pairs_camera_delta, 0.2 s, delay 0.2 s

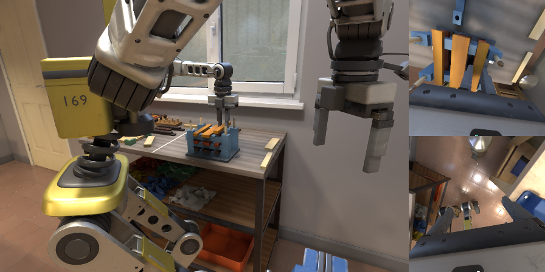R 241 25 420, 4 94 33, 21 31 -93, 110. L 77 -45 962, 4 94 33, 89 11 -44, 18. Base. Camera 402, -4 -94 -33

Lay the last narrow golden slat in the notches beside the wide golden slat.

L: position x=+0 y=+5 z=+2 grip=-18 | base forward=+0 left=+0 turn_left=+0.0
